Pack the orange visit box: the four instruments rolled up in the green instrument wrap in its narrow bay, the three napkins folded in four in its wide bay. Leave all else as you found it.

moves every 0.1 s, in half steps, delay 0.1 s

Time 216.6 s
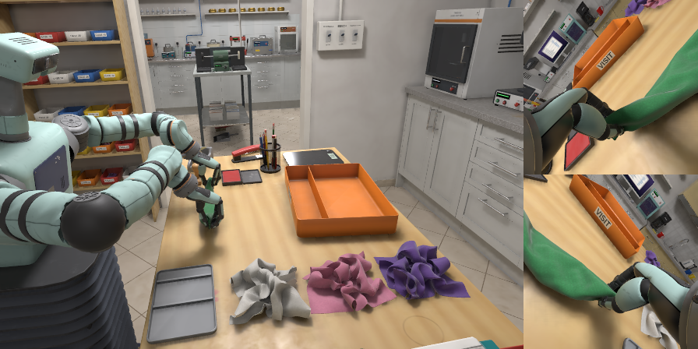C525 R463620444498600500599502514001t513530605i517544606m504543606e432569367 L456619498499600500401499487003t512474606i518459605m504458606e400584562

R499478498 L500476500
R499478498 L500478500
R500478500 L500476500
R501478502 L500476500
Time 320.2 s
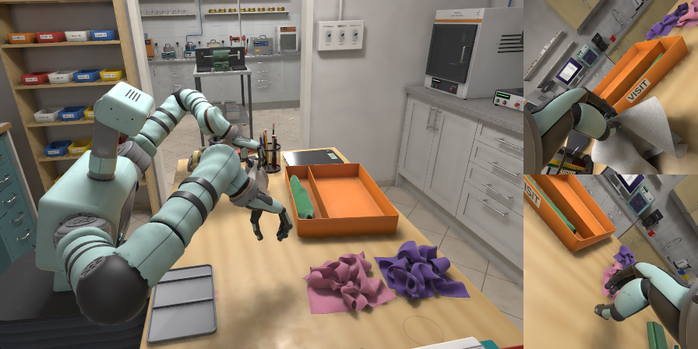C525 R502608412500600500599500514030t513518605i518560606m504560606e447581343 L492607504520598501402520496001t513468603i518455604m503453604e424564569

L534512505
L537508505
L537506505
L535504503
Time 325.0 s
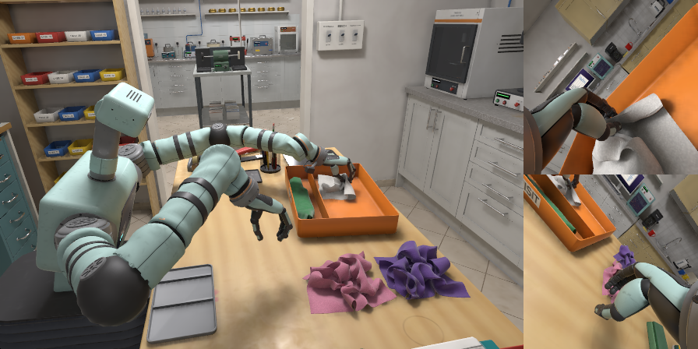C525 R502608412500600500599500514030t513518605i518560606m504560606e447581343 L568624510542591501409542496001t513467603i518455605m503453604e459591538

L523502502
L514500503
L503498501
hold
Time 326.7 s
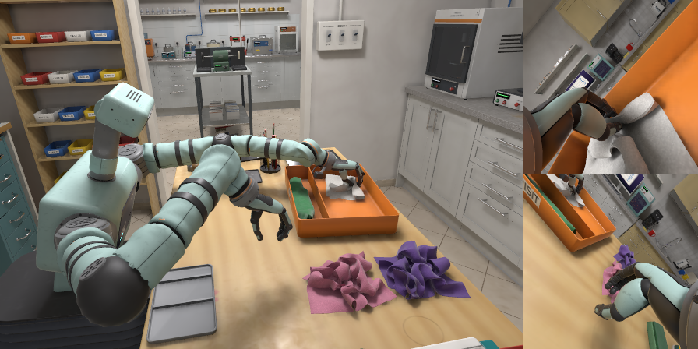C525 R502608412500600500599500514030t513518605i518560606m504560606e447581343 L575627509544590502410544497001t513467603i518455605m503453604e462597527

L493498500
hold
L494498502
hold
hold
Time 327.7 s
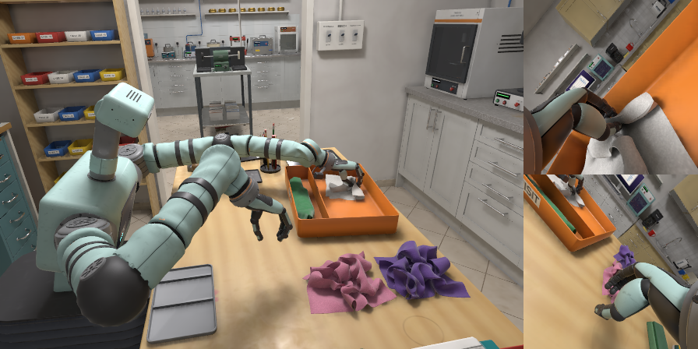C525 R502608412500600500599500514030t513518605i518560606m504560606e447581343 L574627509544590502410544497001t513467603i518455605m503453604e462597528

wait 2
Lt501496499i499503499m501500500
Lt500505501i500494501m500493501
Lt500516501i500483501m500484501
Lt500519502i500481501m500483501
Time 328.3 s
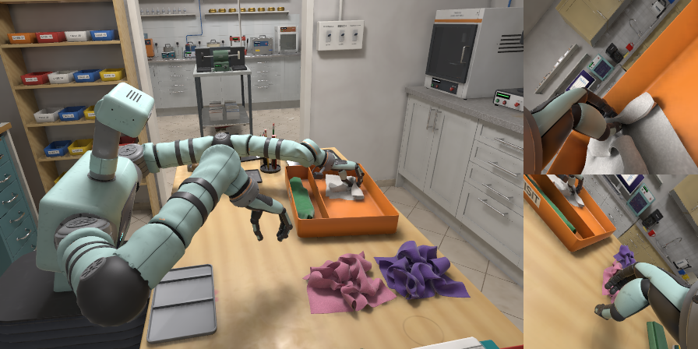C525 R502608412500600500599500514030t513518605i518560606m504560606e447581343 L574627509544590502410544497006t513469603i518452605m503449605e462597528

Lt500515501i500486500
hold
Lt500507500
Lt500506500
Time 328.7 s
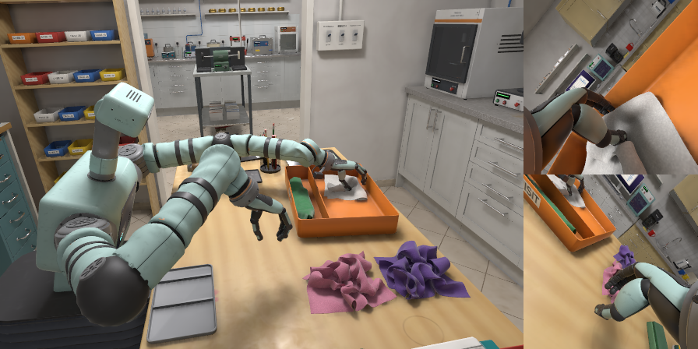C525 R502608412500600500599500514030t513518605i518560606m504560606e447581343 L574627509544590502410544497036t513483604i518435605m504435605e462597528

Lt500506500
Lt500507500
hold
hold
Lt501507501
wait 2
L494492502
L491482501
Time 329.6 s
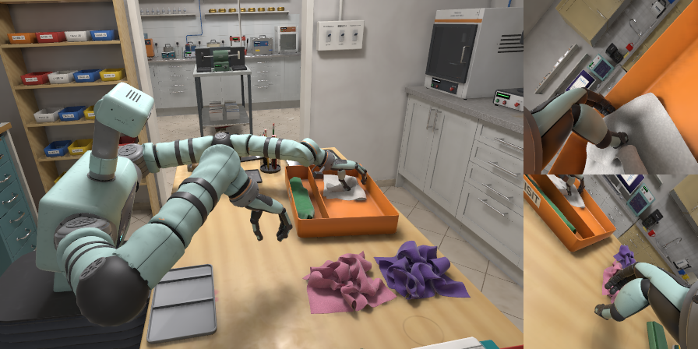C525 R502608412500600500599500514030t513518605i518560606m504560606e447581343 L574627509544590502410544497039t513486604i518435605m504435605e462597528

L489470502t500505500
L485462502t500499500
L482462502499500503500t500496500
L482468505500500507500t500495500
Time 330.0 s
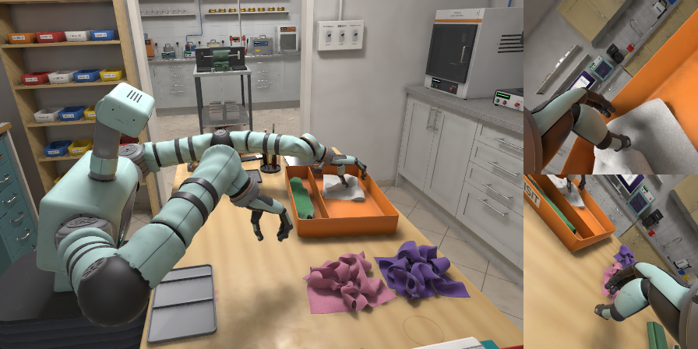C525 R502608412500600500599500514030t513518605i518560606m504560606e447581343 L573622509544590502410544497045t513492605i518435605m504435605e461593530

L481472507499500510500
L480474510499500513500
L476474515498500515500
L474476519498500515500
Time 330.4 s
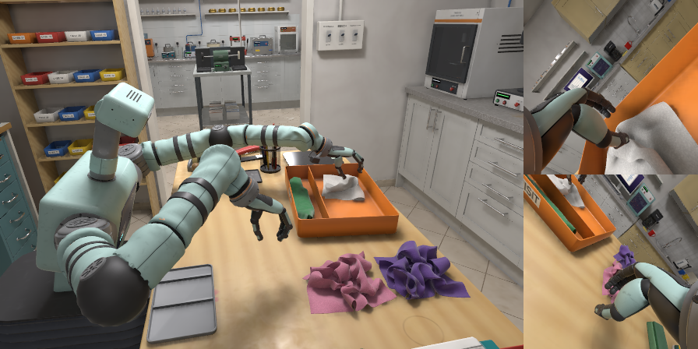C525 R502608412500600500599500514030t513518605i518560606m504560606e447581343 L570616510537593502407537496040t513488605i518435605m504435605e461590531

L470478524500500514500
L468478528500500514500e494482509
L467482530500500514500
L467484533500500514500
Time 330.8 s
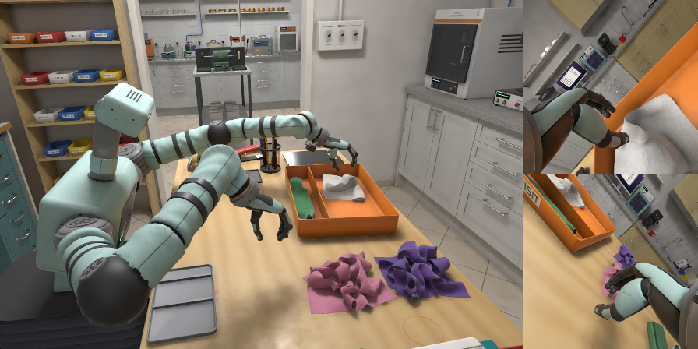C525 R502608412500600500599500514030t513518605i518560606m504560606e447581343 L564612515526596501404526496040t513487605i518435605m504435605e459586534

L472490527500500512500
L477494520500500507500
L484496512
L493496504499500503500
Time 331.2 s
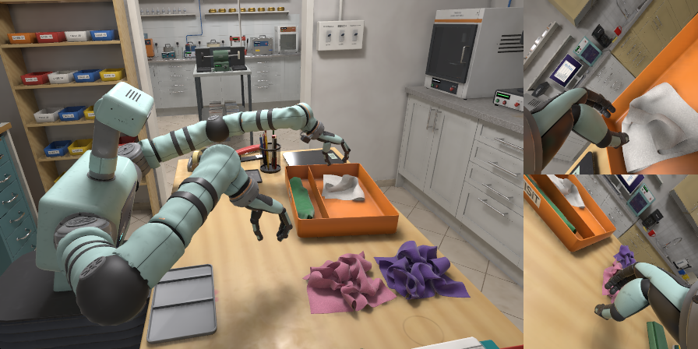C525 R502608412500600500599500514030t513518605i518560606m504560606e447581343 L559610521519598501402519496040t513487605i518435605m504435605e457584539

L496496500
hold
L494498499t499497500i500503500m500503500
L495500489t499495500i500505500m500505500
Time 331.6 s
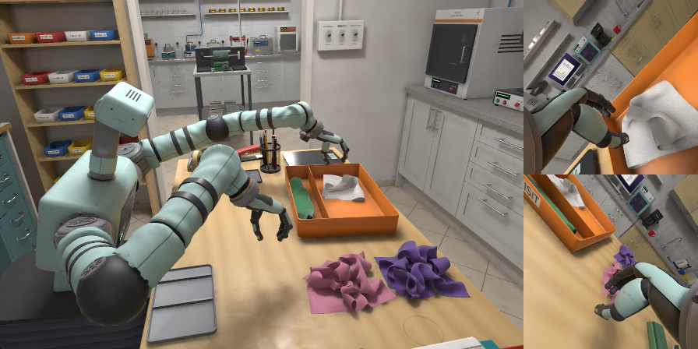C525 R502608412500600500599500514030t513518605i518560606m504560606e447581343 L559610521517599501402517496040t513487605i518435605m504435605e457584539

L494504475t500495500i500505500m500505500
L493508459499500503500t500495500i500505500m500505500
L492510450500500504500t500497499i500502499m500501499
L493512448500500504500t501488497i500508498m500504498
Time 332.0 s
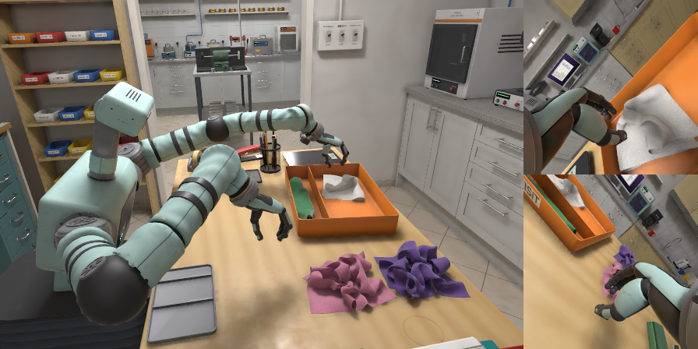C525 R502608412500600500599500514030t513518605i518560606m504560606e447581343 L558611516516599501401516496029t513482605i518440605m504440605e458584537

L493514452500500504500t500498500i500502500m500501500
L494514461498500504500t501491498i500506499m500504500
L494514468498500504500t499504501i500497501m500500501
L494516475
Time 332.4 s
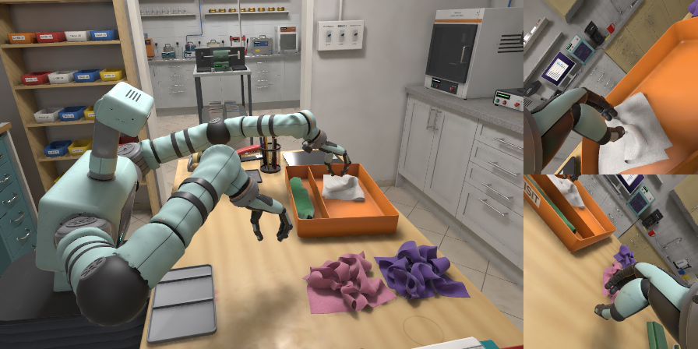C525 R502608412500600500599500514030t513518605i518560606m504560606e447581343 L558614505513599500401513496019t513476604i518445605m504443605e459585531

L494518483501500502500
L495518489
L496518490
L496518490
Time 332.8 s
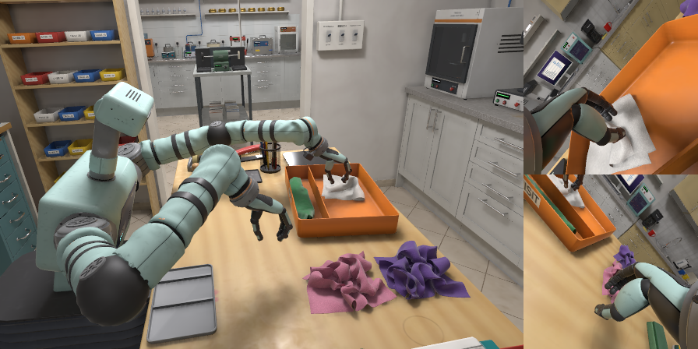C525 R502608412500600500599500514030t513518605i518560606m504560606e447581343 L557618501511599501401511496023t513479604i518442605m504443605e460587528

L496520493
L494522494
L495522496e505510492
L497518499e504508491
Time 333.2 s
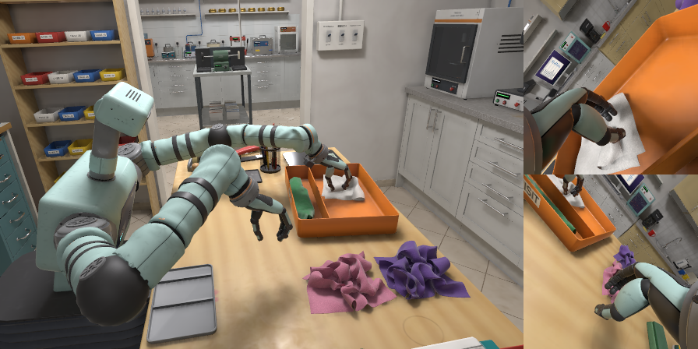C525 R502608412500600500599500514030t513518605i518560606m504560606e447581343 L558624499511599501401511496024t513479604i518442605m504443605e461589528

L496510500
L494504502
hold
hold
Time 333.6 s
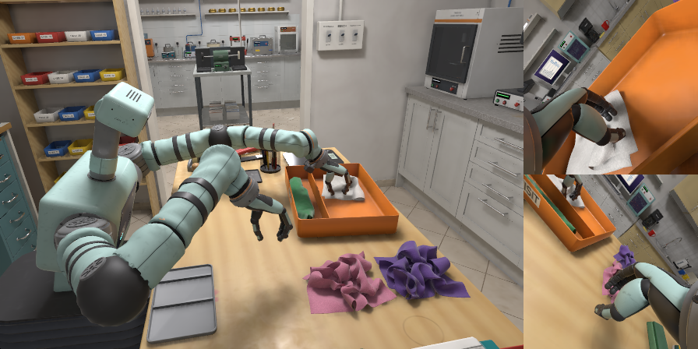C525 R502608412500600500599500514030t513518605i518560606m504560606e447581343 L558627498511599501401511496024t513479604i518442605m504443605e461589528

hold
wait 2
L498496501
hold
hold
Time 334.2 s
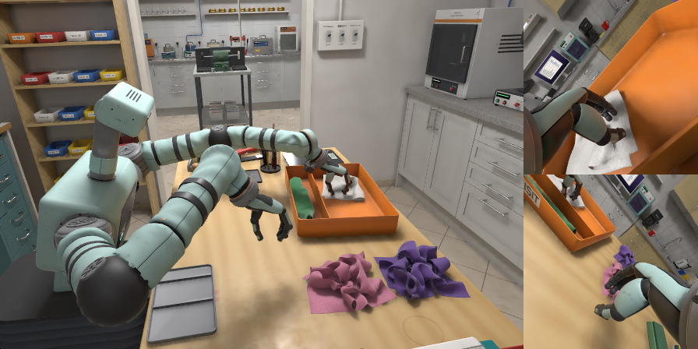C525 R502608412500600500599500514030t513518605i518560606m504560606e447581343 L558627498511599501401511496024t513479604i518442605m504443605e461590528

hold
L494498506498500501500
L492502510
L491502515
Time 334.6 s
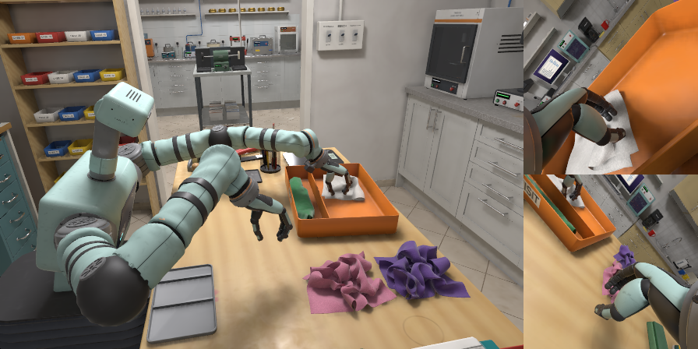C525 R502608412500600500599500514030t513518605i518560606m504560606e447581343 L558628499510599500401510496024t513479604i518442605m504443605e461590528

L491500520
L493498523
L493498523
L493496523
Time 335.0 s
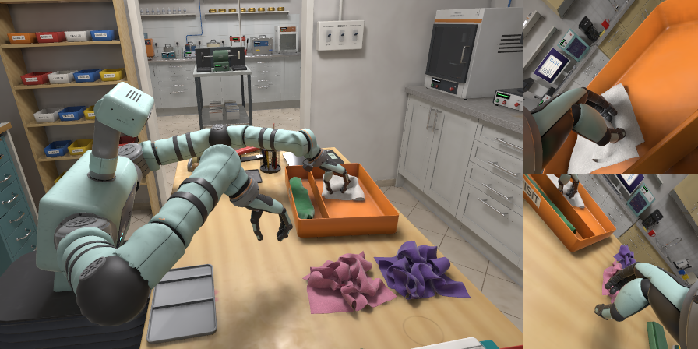C525 R502608412500600500599500514030t513518605i518560606m504560606e447581343 L557628502511599500401511496024t513479604i518442605m504443605e460590531

L495496525
L493496523
L493494523
L495492522
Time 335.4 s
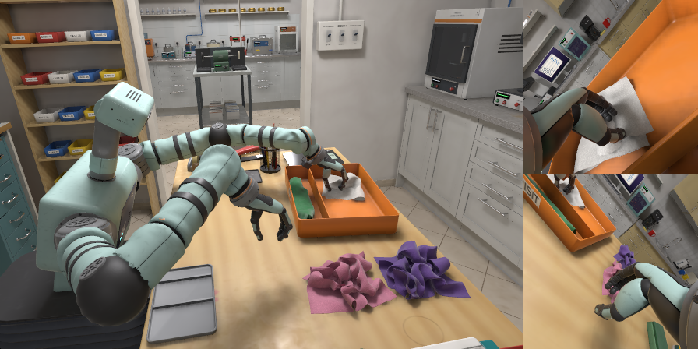C525 R502608412500600500599500514030t513518605i518560606m504560606e447581343 L557628508511599500401511496024t513479604i518442605m504443605e460590535

L495492522
L496492524
L496492524
L495492522
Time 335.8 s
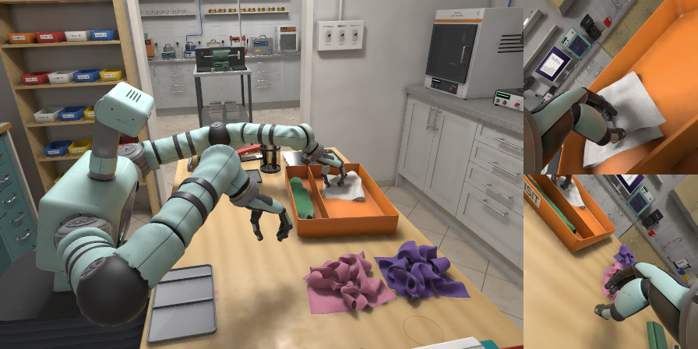C525 R502608412500600500599500514030t513518605i518560606m504560606e447581343 L557627513510599500401510496024t513479604i518442605m504443605e459590538

L494492520
L495494522
L495496522
L495498522
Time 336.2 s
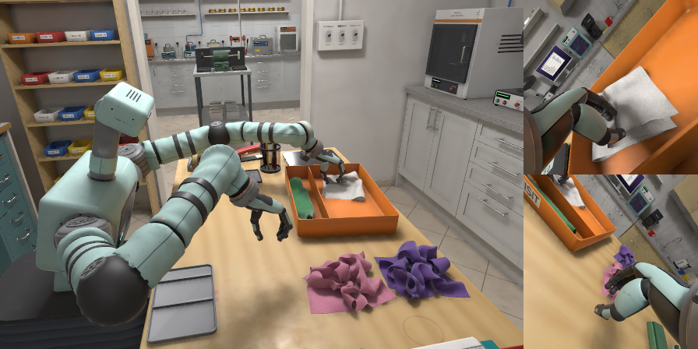C525 R502608412500600500599500514030t513518605i518560606m504560606e447581343 L557626517511599500401511496024t513479604i518442605m504443605e458590540

L493498523
L493496523
L495496522
L495498522
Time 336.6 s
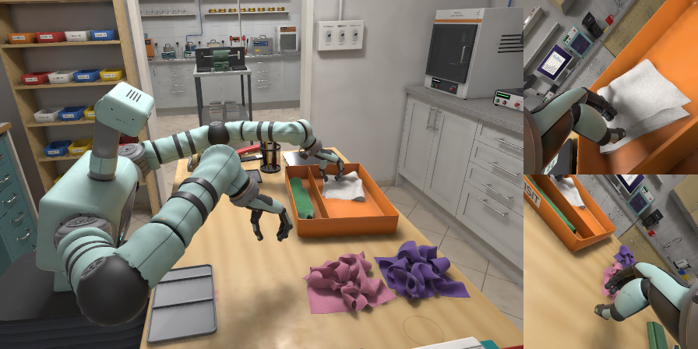C525 R502608412500600500599500514030t513518605i518560606m504560606e447581343 L556626522511599500401511496024t513479604i518442605m504443605e457590543

L495500522
L495500518
L496498512
hold
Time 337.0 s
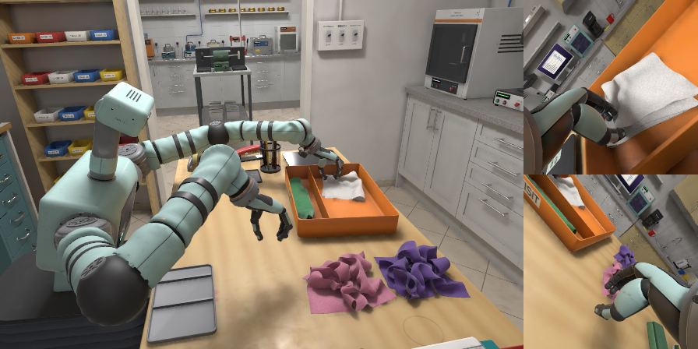C525 R502608412500600500599500514030t513518605i518560606m504560606e447581343 L556627526511599500401511496024t513479604i518442605m504443605e456591545

L497498502
hold
hold
L494488499
L494478499
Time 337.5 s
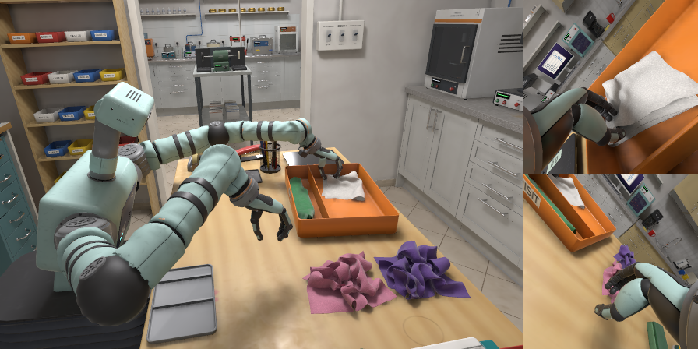C525 R502608412500600500599500514030t513518605i518560606m504560606e447581343 L556627527510599500401510496024t513479604i518442605m504443605e456591545

L496468500
L494462499501500502500
L494460499
L496460498
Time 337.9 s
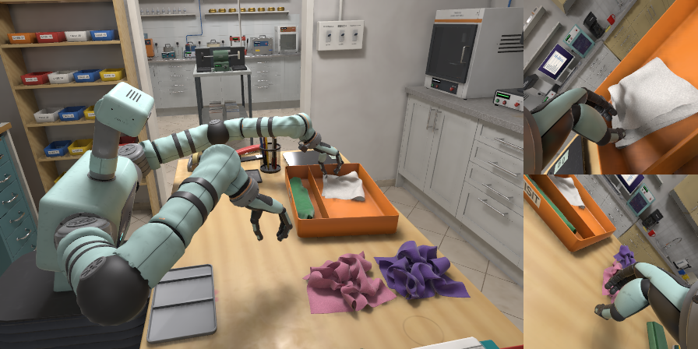C525 R502608412500600500599500514030t513518605i518560606m504560606e447581343 L556621527510600500401510496024t513479604i518442605m504443605e456589544

L495458496
L492458495e501482480
L491460496e500478481
L491460496e503484479
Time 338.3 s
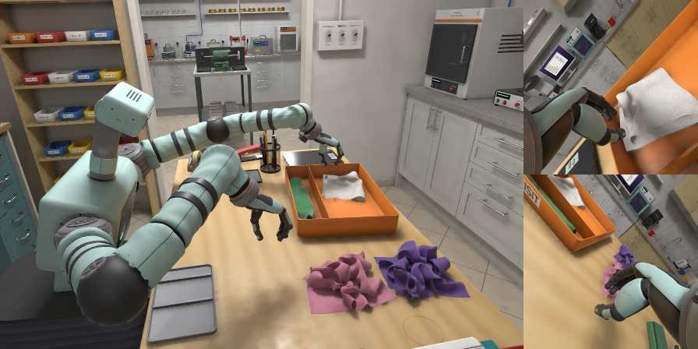C525 R502608412500600500599500514030t513518605i518560606m504560606e447581343 L556613526510600500401510496024t512479604i518442605m504443605e457585541

L492466495
L493478497
L494486499
hold
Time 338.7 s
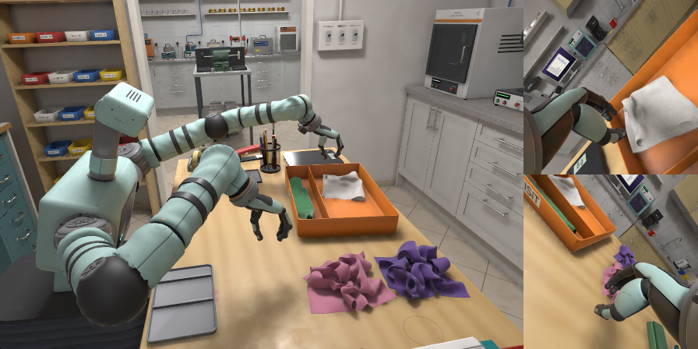C525 R502608412500600500599500514030t513518605i518560606m504560606e447581343 L555606525510600500401510496024t512479604i518442605m504443605e457581538

L494498502
hold
hold
L499510498501500497500t500497500i500503500m500503500
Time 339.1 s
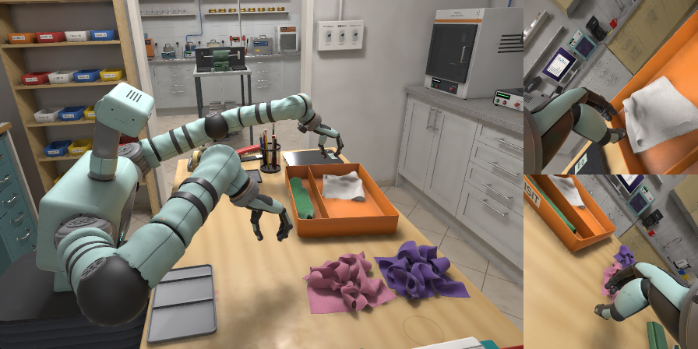C525 R502608412500600500599500514030t513518605i518560606m504560606e447581343 L555606525510600500401510496024t513479604i518442605m504443605e456581538

L503526498t500495500i500505500m500505500
L508540497500500496500t500495500i500505500m500505500
L511548495500500493500t500496500i500505500m500505500
L508548495500500493500t500496500i500504500
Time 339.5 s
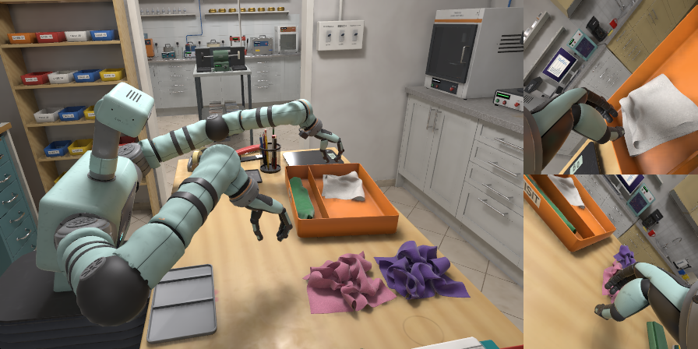C525 R502608412500600500599500514030t513518605i518560606m504560606e447581343 L557611524512599501401512496016t513475604i518446605m504447605e457584539

L505544497500500493500t500497499i500503499m500501499
L503534498t501489496i500508497m500504498
L501530497500500496500t500499500i500501500m500501500
L499524498500500496500t501493498i500505499m500503500
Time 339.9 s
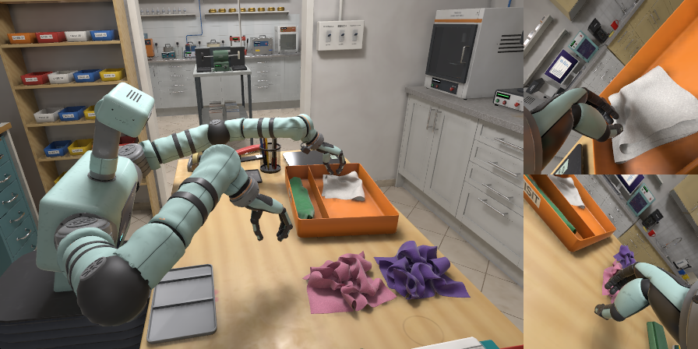C525 R502608412500600500599500514030t513518605i518560606m504560606e447581343 L559621523516599501401516496008t513471604i518451605m504450605e457589541

L497520499t501487495i499508497m500504498
L496518500t500503502i500497501m500499501
L496516500t499507503
L497512499
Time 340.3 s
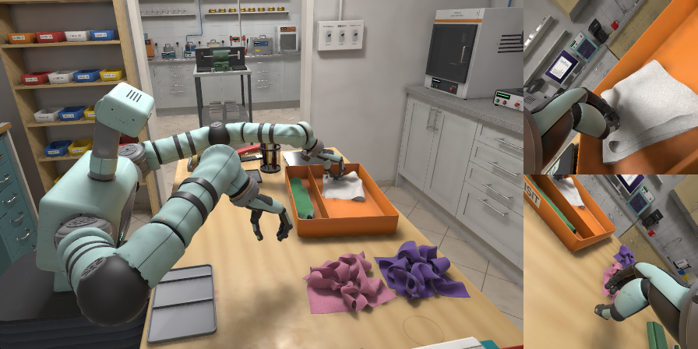C525 R502608412500600500599500514030t513518605i518560606m504560606e447581343 L560627523518598501402518496000t513464602i517455604m504454604e457591543

L497508499
L496504500
hold
Lt501502500
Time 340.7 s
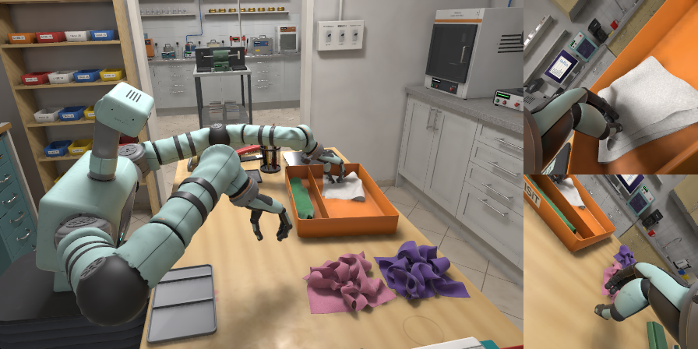C525 R501608412500600500599500514030t513518605i518560606m504560606e447581343 L560629523518598501402518496006t512469604i518451605m504451605e458593543

Lt501503500
hold
Lt501504501
L496502500
L493502500
L490500499
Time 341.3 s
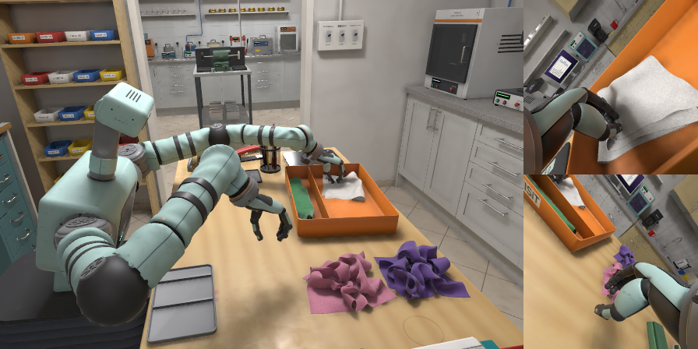C525 R502608412500600500599500514030t513518605i518560606m504560606e447581343 L560629523518598501402518496006t512469604i518450605m504451605e458593543

L486500497501498502500t501505502
L483500496499496503500
L483500496499496503500t501506502
L483500496499496503500e500494500
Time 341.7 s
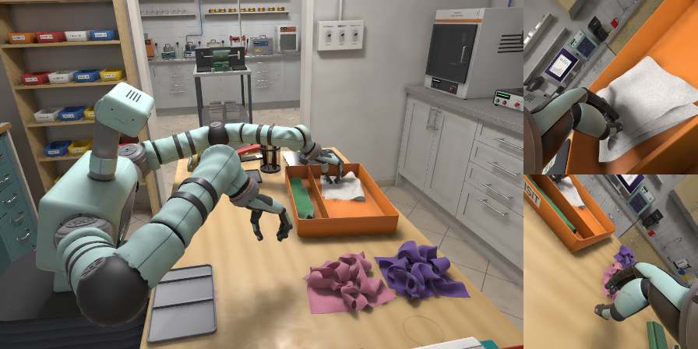C525 R502608412500600500599500514030t513518605i518560606m504560606e447581343 L558629522517599501402517495006t513469604i518450605m504451605e457592545

L482502495t500507502e498490501
L483500496499498503500e498496501
L485500498
L489502498499498503500t500506501
